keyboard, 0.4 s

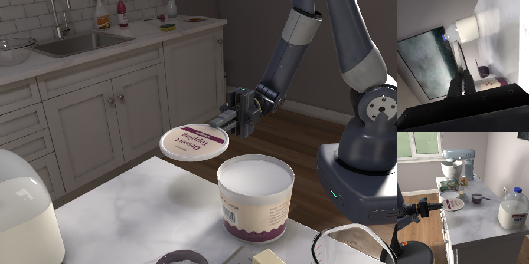R 22 356 728, -66 0 -75, 0 100 0, 9. Camera 487, -2 45 89, 100 5 0

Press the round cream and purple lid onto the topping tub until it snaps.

> d62 r10 s58 q10 x8
